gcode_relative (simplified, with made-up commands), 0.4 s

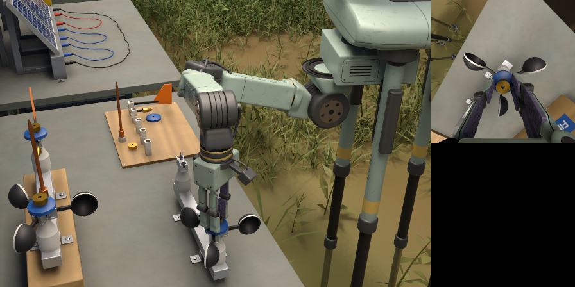R 542 432 155, 0 0 -100, 62 78 0, 34. Base. Camera 587 1330 859, -4 -86 -51, -100 5 -1

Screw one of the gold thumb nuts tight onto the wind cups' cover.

G91 G1 X0.0 Y-0.7 Z0.0 A0.0 B-0.1 C51.1 S34.3
